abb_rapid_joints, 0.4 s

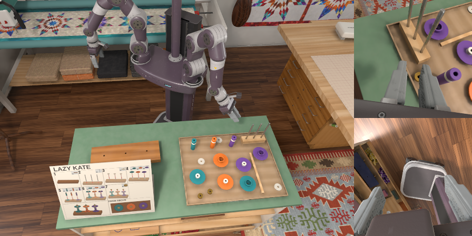R joints 58 -5 26 121 0 37 10, 204 -418 1031, 0 0 -100, -93 -38 0, 94. L joints 61 1 37 134 -143 38 -6, 151 519 996, -3 70 -71, 100 5 1, 22. Torso joints 732. Base. Camera 993 588 2021, -53 -28 -80, -50 87 2
T_ROB_R: MoveAbsJ [57.7,-4.7,26.4,120.9,-0.3,37.3,10.3], vmax, fine, tool0;
T_ROB_R: g_MoveTo 94.0;
T_ROB_L: MoveAbsJ [60.7,0.6,37.4,133.8,-143.2,38.0,-6.1], vmax, fine, tool0;
T_ROB_L: g_MoveTo 21.9;
Set_torso [732.2];
Set_base [0.0,0.0,0.0];

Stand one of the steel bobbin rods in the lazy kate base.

T_ROB_L: MoveAbsJ [60.1,2.3,36.3,132.0,-141.4,37.0,-7.5], vmax, fine, tool0;
Set_base [0.1,0.2,0.0];
